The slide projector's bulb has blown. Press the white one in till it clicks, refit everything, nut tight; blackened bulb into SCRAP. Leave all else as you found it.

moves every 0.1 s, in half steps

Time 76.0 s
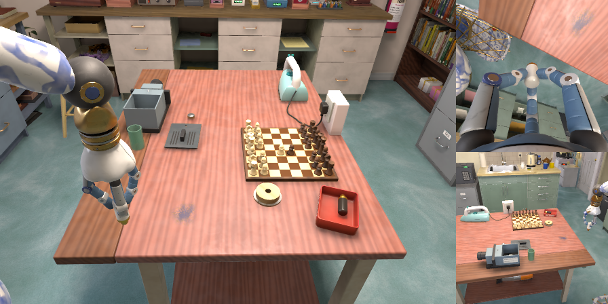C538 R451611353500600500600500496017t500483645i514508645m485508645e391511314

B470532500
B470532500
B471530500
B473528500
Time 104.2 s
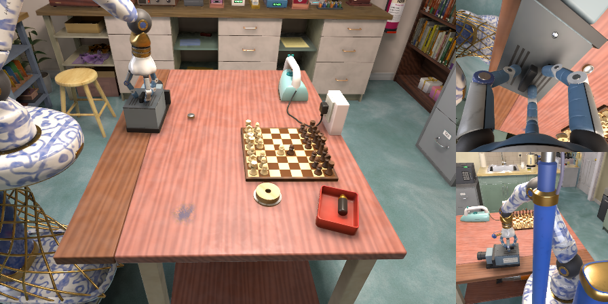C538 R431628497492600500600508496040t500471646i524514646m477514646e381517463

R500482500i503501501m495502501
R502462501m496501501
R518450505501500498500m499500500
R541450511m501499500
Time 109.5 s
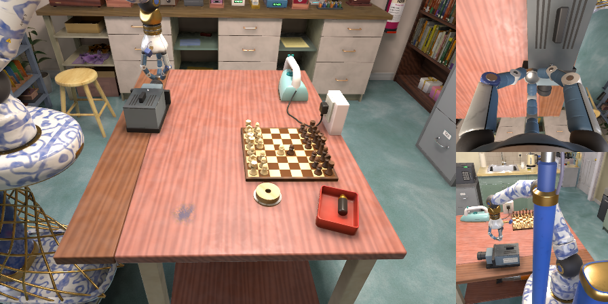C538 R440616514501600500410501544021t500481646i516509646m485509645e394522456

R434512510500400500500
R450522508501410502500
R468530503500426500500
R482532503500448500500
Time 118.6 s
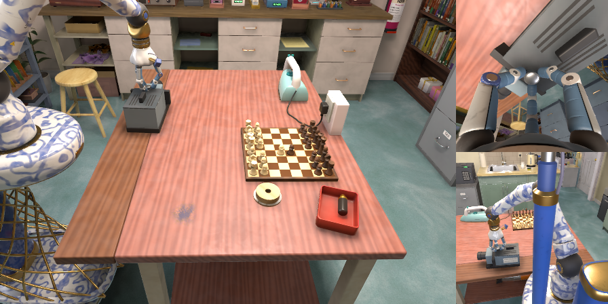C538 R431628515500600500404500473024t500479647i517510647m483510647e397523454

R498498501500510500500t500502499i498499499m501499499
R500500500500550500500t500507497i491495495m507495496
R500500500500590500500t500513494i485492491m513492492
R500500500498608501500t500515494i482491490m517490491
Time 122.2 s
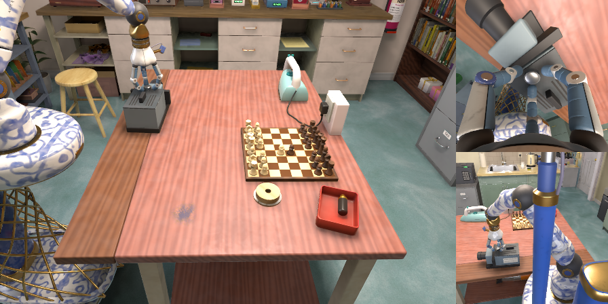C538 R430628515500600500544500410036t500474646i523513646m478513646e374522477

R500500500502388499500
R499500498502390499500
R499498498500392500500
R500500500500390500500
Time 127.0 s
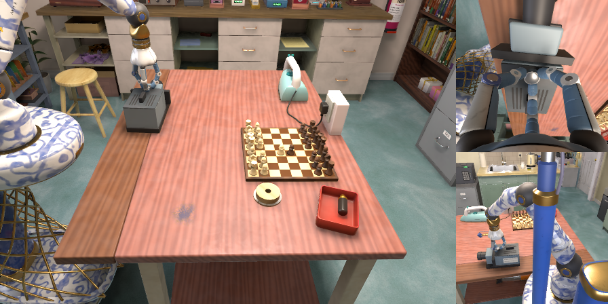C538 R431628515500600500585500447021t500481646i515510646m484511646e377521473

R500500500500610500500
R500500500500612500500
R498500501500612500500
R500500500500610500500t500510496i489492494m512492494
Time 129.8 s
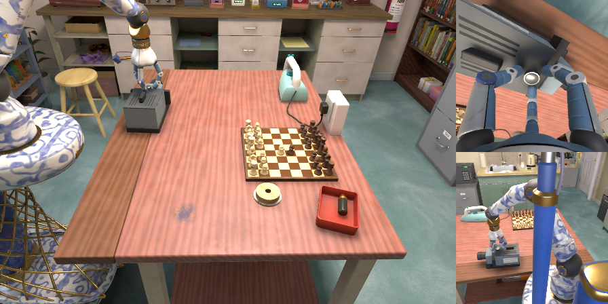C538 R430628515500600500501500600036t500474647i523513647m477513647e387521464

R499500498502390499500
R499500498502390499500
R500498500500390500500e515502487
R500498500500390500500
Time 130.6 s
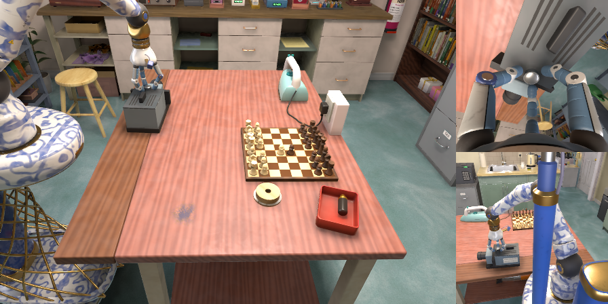C538 R430628515500600500400500494036t500474647i522513647m477513647e395523456

R500500500500434500500t500505500i496497500m504497500
R500500500500472500500t500505500i496497500
Rt500505500i496497500m504497500
Rt500501500i495497500m504498500
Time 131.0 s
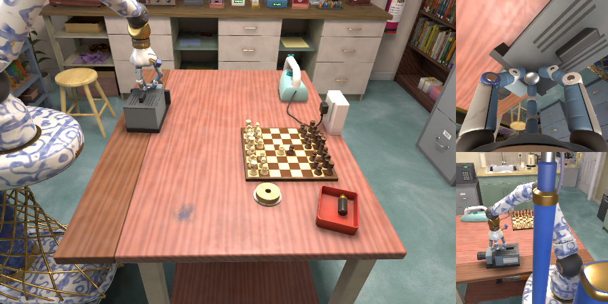C538 R431628515500600500404500473026t500479647i518510647m482510647e397524454

Rm504498500
Rt500502499i499500499m501500499
R500500500500510500500t500509497i491495496m508495496
R500500500500544500500t500518492i481489488m519489489
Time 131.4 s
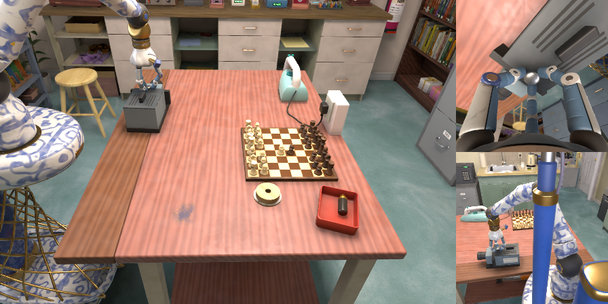C538 R431628515500600500402500480022t500480647i517509647m483510646e397524454

R500498500500580500500t500525486i471484479m528483480
R498498501500598500500t500526485i470484477m529482478
R498498501498600501500i470485478
R498498501498598501500t500524486i470486479
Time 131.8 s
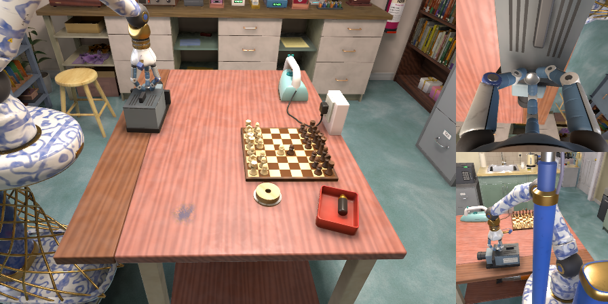C538 R431628515500600500413500548020t500482646i516507645m485510646e393522458

R498498501500600500500
R500498500500600500500i469487479m527481479
R500498500498600501500
R500498500498598501500
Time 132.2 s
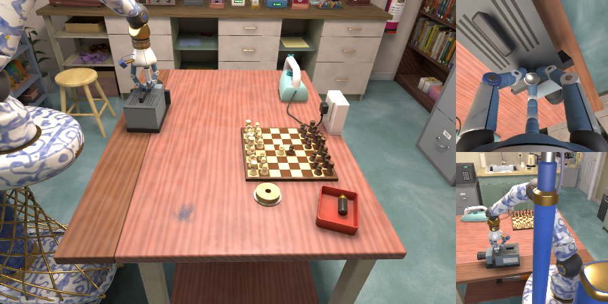C538 R430628515500600500468500595020t500482646i516507646m485510646e389521461

R500498500500600500500
R500498500500600500500
R500498500500598500500
R500498500500600500500i469488479m527480479
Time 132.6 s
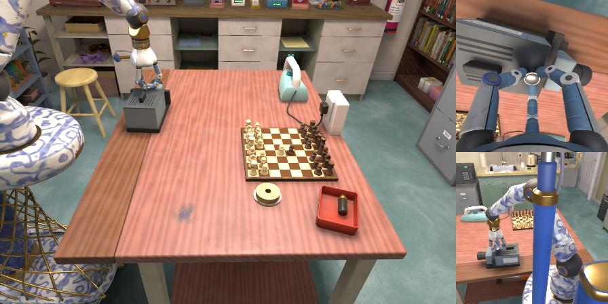C538 R430628515500600500540500591020t500482646i516507646m485510646e386520465

R500498500500600500500
R500498500500598500500e479500521
R500498500500594500500
R500498500500580500500
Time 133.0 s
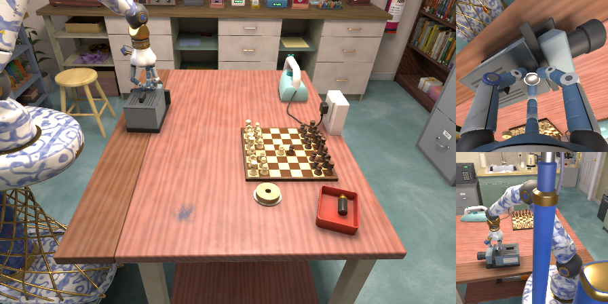C538 R430628515501600500590499543020t500482646i516508646m484510646e382520469

R499498498500566500500
R499498498500560500500
R499498498501560502500
R499498498501558502500
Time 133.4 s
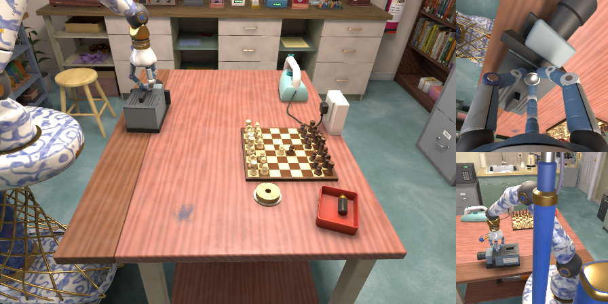C538 R430628515500600500600500504020t500482646i516508646m484510646e380520471

R499498498498558501500
R499498498498558501500
R499498498500558500500i468488479m527479479
R499498498500558500500
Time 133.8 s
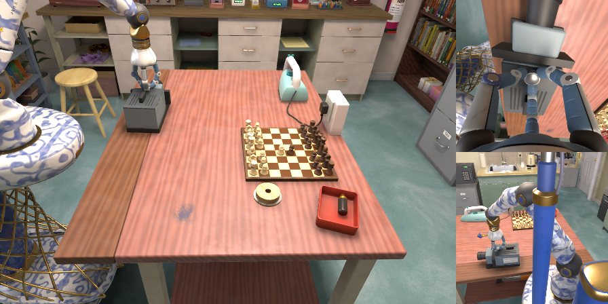C538 R431628515500600500590500457020t500482646i516508646m484509646e378521473

R499498498500558500500
R499498498500560500500
R499498498500560500500
R499498498500558500500
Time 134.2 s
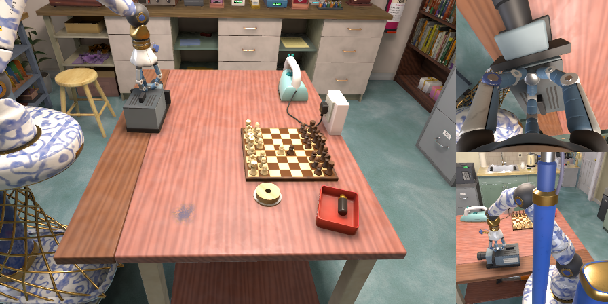C538 R431628515500600500563500422019t500482646i515508646m484509646e376521475

R499498498500558500500
R499498498500560500500
R498498499498560501500
R498498499498558501500t500523487i468490479m527479478
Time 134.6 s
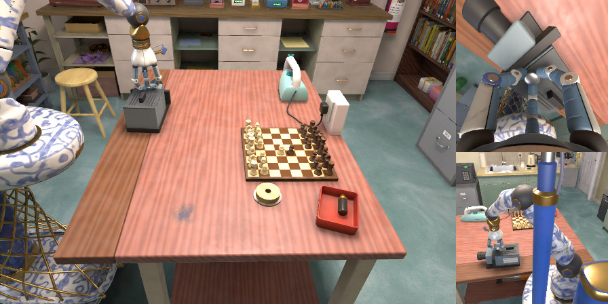C538 R431629515500600500524500403019t500482646i517506646m486511646e374522477

R499498498500556500500
R499498498500542500500i466492478m525477478
R499498498500528500500
R500500500500498500500i465495478m524474478
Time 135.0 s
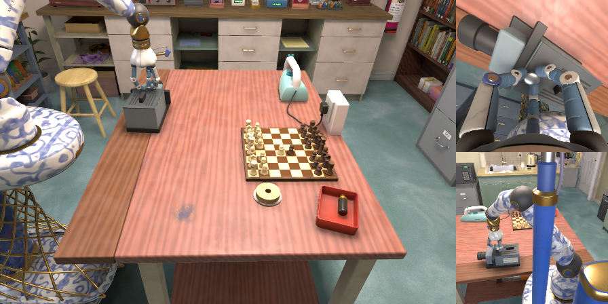C538 R431629515500600500498500400019t500482646i517505645m487512645e372522479

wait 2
Ri465495479m524474478
hold
Rt501520490i470491482m521477482
Rt500509496i487497494m510491494
Rt500499500i500500501m501500500
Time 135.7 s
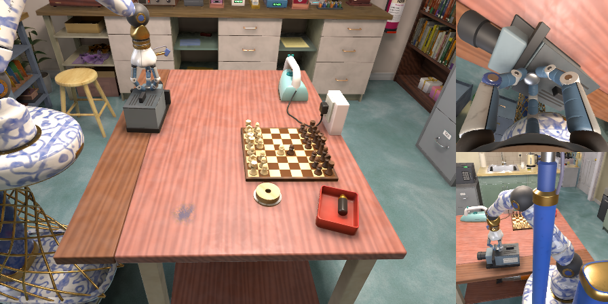C538 R431629515500600500504500400020t500482646i517505645m486511646e373522478

Rt500499500i501501500m499500500
Rt500498500i501501500m498500500
Rt500498500i501502499m498500500
Rt500496500i503503500m496501500
Rt500490500i508508500m489503500
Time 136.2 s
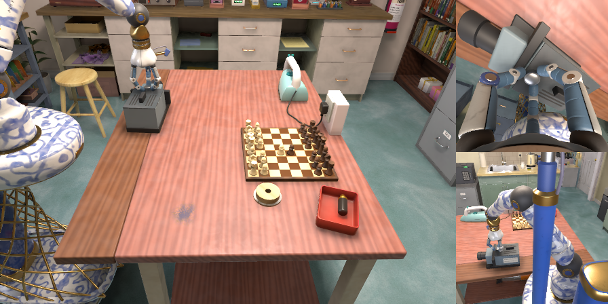C538 R430629515500600500504500400027t500479646i520507646m483513646e373522478

Ri508509500m490503500
Ri505506500
Ri502503501m497501501
hold
R499498498
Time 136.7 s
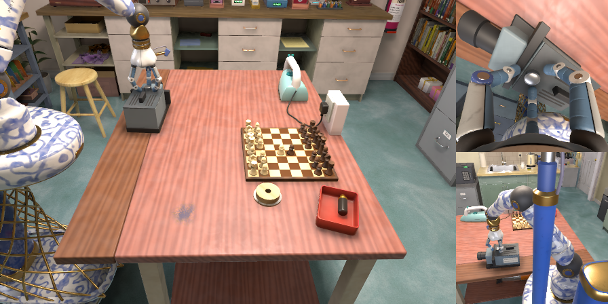C538 R430629515500600500504500400045t500470646i527515646m473516647e373522478

R499484498
R500464500
R500444500
R500432500t500498501i501501500m498500500
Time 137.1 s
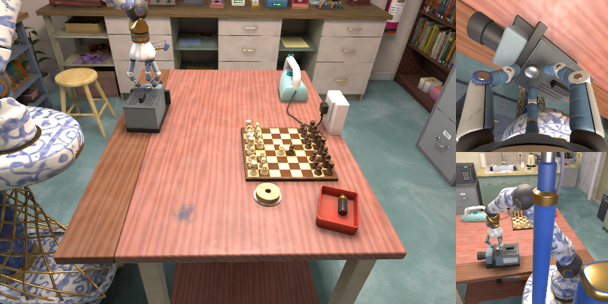C538 R431621515500600500503500400045t500470646i527515647m473516647e371520476

R500430500t500492501i506504500m493503500
R501432502t500488501i510506500m490506500
R500442500t500490500
R500452500
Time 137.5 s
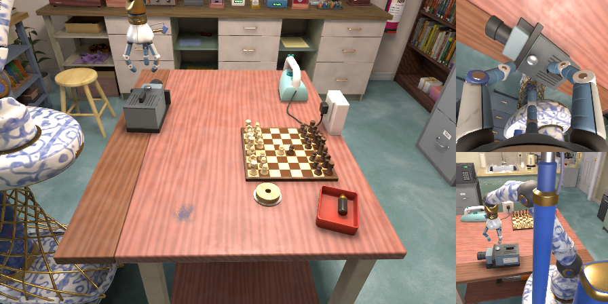C538 R430607515500600500503500400064t500459647i535520647m465520647e368516471

R500462500
R500472500
R500484500
hold
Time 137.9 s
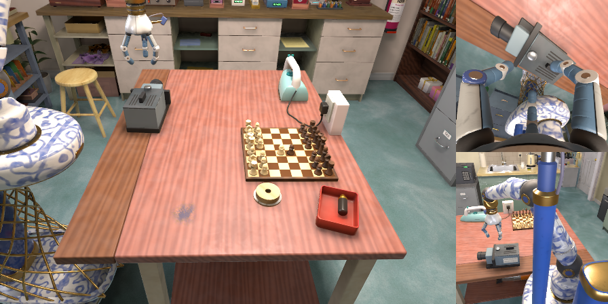C538 R430601515500600500503500400069t500457647i537521647m463522647e368515469

hold
hold
hold
hold
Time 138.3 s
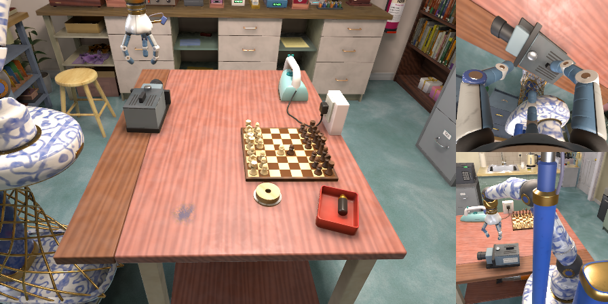C538 R430601515500600500503500400069t500457647i537521647m463522647e368515469

hold
hold
hold
hold
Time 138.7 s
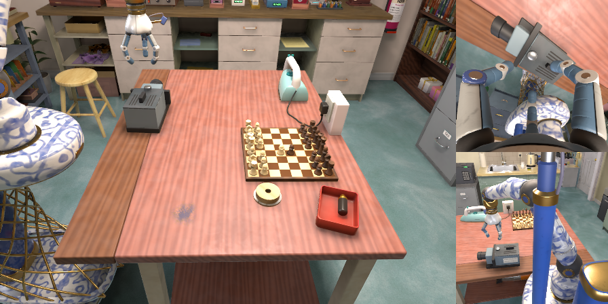C538 R430601515500600500503500400069t500457647i537521647m463522647e368515469

done
